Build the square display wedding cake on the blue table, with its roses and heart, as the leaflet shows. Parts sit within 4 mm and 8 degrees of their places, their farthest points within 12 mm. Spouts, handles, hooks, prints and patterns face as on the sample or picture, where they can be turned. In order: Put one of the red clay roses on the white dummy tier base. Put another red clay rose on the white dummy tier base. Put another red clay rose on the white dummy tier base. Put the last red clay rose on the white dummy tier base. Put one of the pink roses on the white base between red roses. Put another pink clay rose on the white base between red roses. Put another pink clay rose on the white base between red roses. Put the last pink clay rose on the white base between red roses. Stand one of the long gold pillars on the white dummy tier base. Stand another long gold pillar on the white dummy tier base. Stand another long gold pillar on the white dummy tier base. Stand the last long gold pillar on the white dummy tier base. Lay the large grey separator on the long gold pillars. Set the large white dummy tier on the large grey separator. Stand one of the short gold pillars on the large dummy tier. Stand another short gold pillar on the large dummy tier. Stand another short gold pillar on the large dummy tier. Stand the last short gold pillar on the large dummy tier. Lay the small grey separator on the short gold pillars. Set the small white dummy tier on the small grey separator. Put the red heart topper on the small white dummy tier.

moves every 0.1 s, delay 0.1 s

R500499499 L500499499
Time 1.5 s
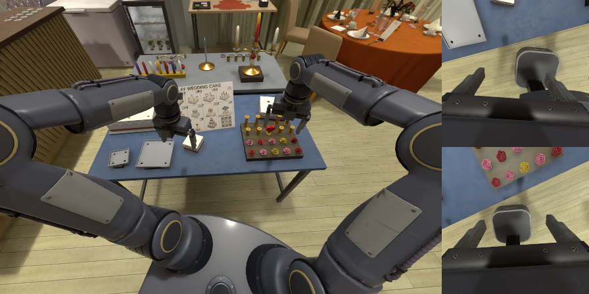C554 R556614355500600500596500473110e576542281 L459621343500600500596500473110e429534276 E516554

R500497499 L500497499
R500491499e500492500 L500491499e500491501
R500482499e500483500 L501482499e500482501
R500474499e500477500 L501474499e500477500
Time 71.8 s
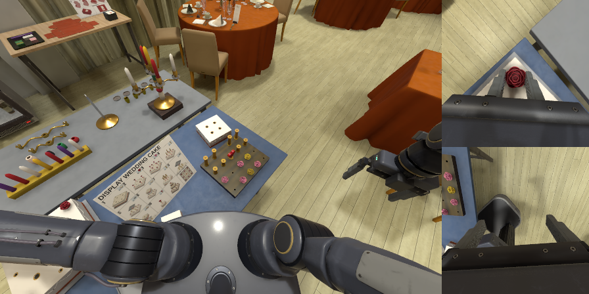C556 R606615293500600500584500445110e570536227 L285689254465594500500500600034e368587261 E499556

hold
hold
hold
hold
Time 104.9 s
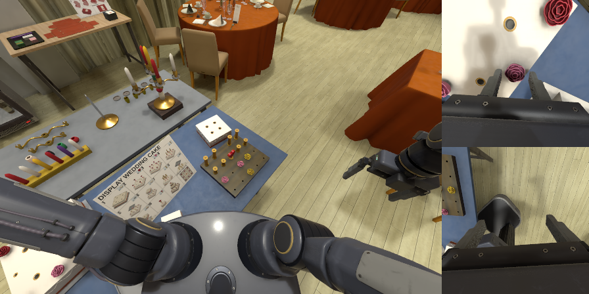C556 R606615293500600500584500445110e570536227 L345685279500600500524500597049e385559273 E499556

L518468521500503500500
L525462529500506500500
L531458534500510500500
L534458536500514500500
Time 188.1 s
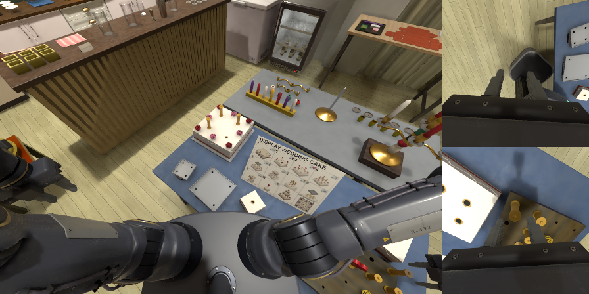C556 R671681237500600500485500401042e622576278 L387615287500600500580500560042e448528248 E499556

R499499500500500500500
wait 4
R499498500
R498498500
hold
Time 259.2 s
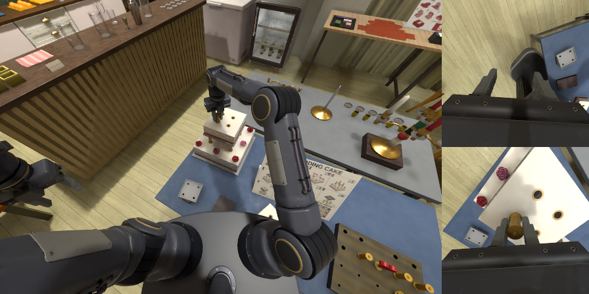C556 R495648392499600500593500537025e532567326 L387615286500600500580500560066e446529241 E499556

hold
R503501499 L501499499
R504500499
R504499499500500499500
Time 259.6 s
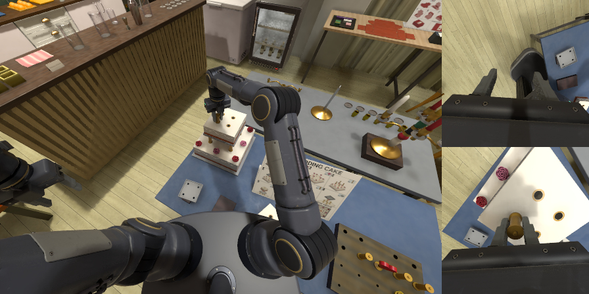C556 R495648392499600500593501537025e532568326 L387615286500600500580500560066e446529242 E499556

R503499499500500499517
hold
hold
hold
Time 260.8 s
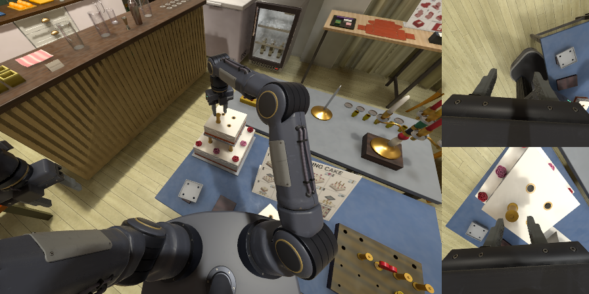C556 R499635391500600500593500537042e534563323 L387615286500600500580500560066e446529241 E499556

R557495475501513501500
R562502471502518501500
R561505470502519500500
R560507468502519500500
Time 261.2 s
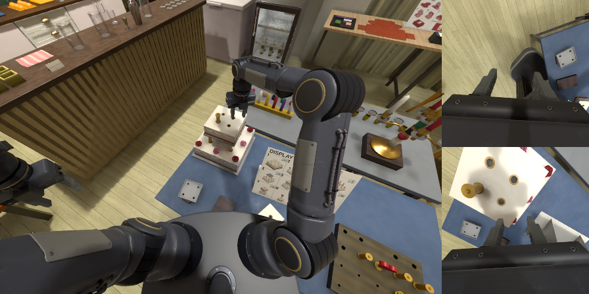C556 R521634381499600503598500518042e549550313 L387615286500600500580500560066e446529241 E499556

R558506467502519500500
R558506465502520500500
R558506464502520500500
R556506463502519499500
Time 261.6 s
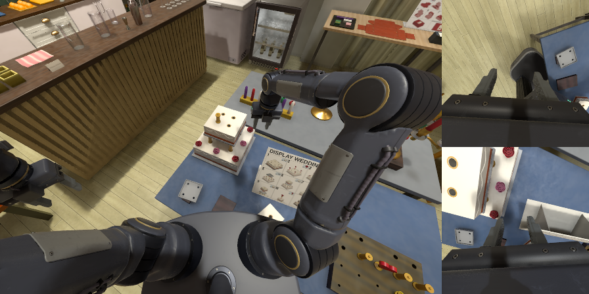C556 R545637367500600506600500490042e561541299 L387615286500600500580500560066e445529242 E499556

R555505462502519499500
R553505461502520499500
R553505459502520499500
R552506457502520499500
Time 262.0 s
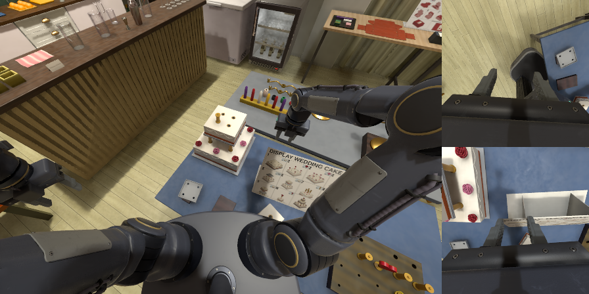C556 R568639352503600509593500463042e570536285 L387615286500600500580500560066e445529242 E499556

R552505456502520499500
R550505455502520498500
R550506453502520498500
R548506451501520498500
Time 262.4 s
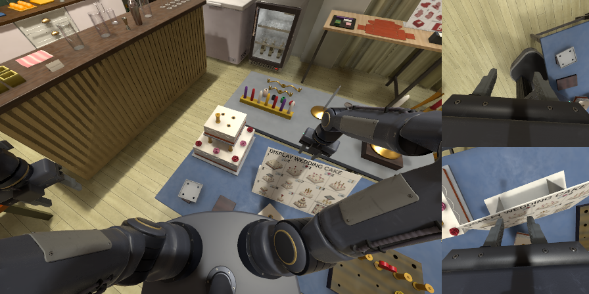C556 R589642334508599510579500438042e575533270 L387615286500600500580500560066e445529242 E499556

R547507450501521498500
R544509450501520498500
R543513450501519498500
R541519449501519497500
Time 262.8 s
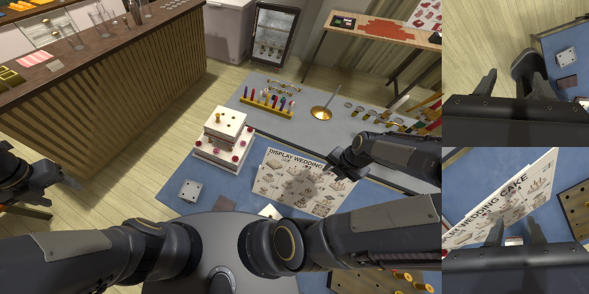C556 R608645314513599509558501418042e577533258 L387615286500600500580500560066e445529242 E499556

R538524451501518497500
R535530451500518498500
R533533454500517498500
R531534455500516498500
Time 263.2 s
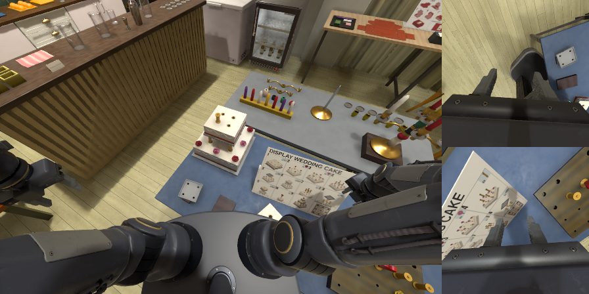C556 R623656294517598507534500406042e578533261 L387615286500600500580500560066e445529242 E499556

R530532455500515498500e528518529
R528531455500514498500e534521518
R527532454500514497500e539524506
R525531455500514497500e540525491
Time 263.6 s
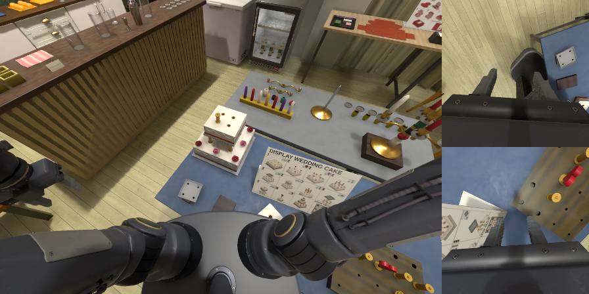C556 R636670275521598503514500401042e589540273 L387615286500600500580500560066e445529242 E499556

R523529456500514498500
R520527459500512498500
R517524464500507499500
R515521468500504499500
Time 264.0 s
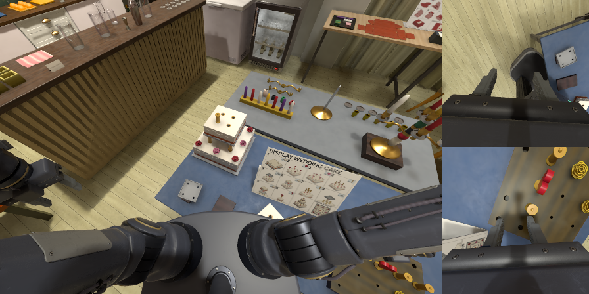C556 R645682259524597499496500400042e604550267 L387615286500600500580500560066e445529242 E499556

R511514477
R506508485
R502503493
hold
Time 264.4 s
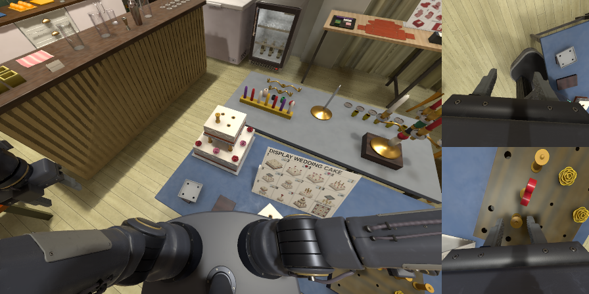C556 R649688250524597498494500400042e611556257 L387615286500600500580500560066e445529242 E499556

hold
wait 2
R498499501
hold
hold
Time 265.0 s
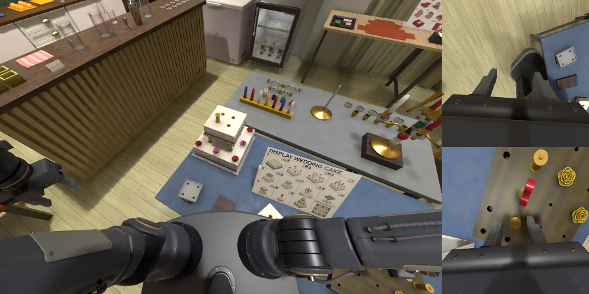C556 R649688250524597498494500400042e611556256 L387615286500600500580500560066e445529242 E499556

hold
R499507500
R499514501
R500517500
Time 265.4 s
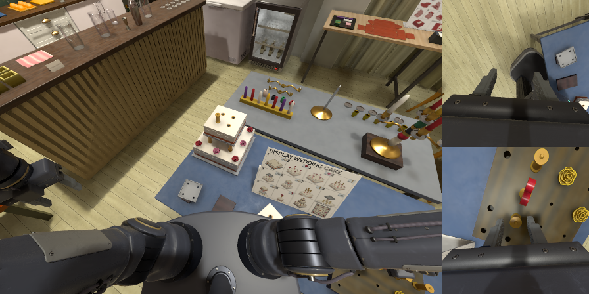C556 R649689250524597498494500400042e612557256 L387615286500600500580500560066e445529242 E499556

R500516500
R499514500
R499513500
R500512500
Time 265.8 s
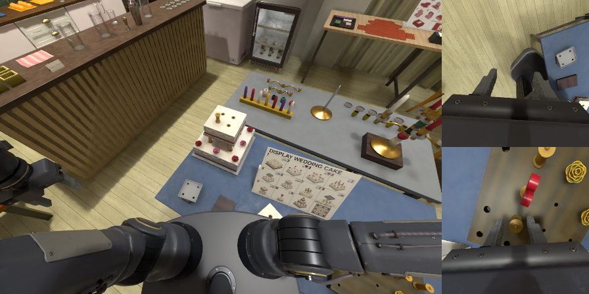C556 R648696250524597498494500400042e616563251 L387615286500600500580500560066e445529242 E499556

R500512500
R500512500
R499511500
R499506499
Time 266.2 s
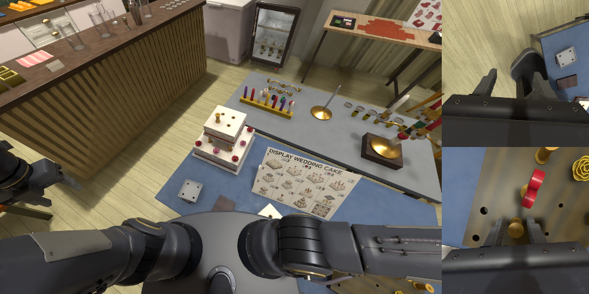C556 R649701251524597498494500400042e619567248 L387615286500600500580500560066e445529242 E499556

hold
hold
R499499501500500500480
hold
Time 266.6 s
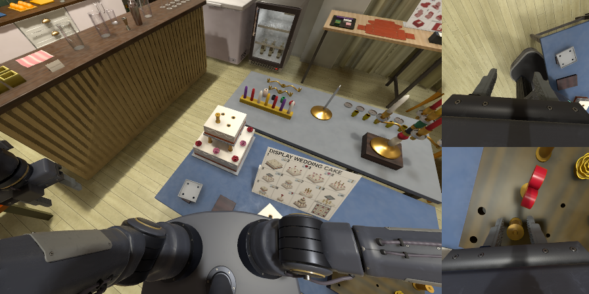C556 R648703250524597498494500400042e620569247 L387615286500600500580500560066e445529242 E499556

R500500500
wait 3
R499500500500500500495
hold
hold
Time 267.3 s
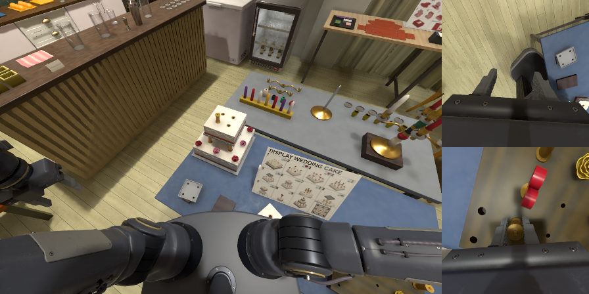C556 R648703250524597498494500400025e620569247 L387615286500600500580500560066e445529242 E499556

R499496500
R500491500
R500483500
R499477501
R497470505
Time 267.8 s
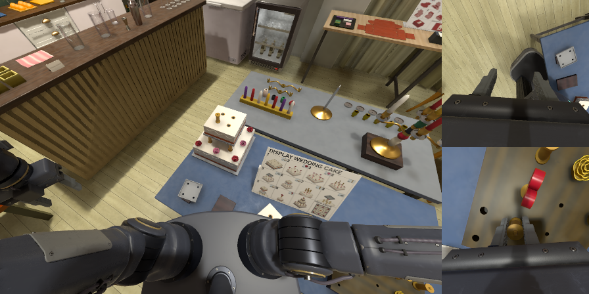C556 R649700250524597498494500400025e618566249 L387615286500600500580500560066e445529242 E499556

R495466511
R491460522500498500500
R487457532500497500500
R482457540500494500500e459467536
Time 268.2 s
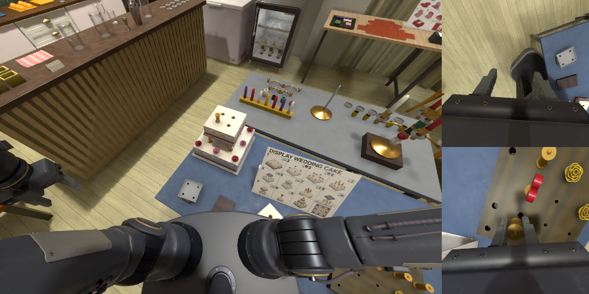C556 R647686255524597499495500400025e609554260 L387615286499600500580500560066e445529242 E499556

R480460544500490500500e457469522
R478462546500487500500e457472510
R477463548500486501500e458475498
R475462549500485501500e461478483
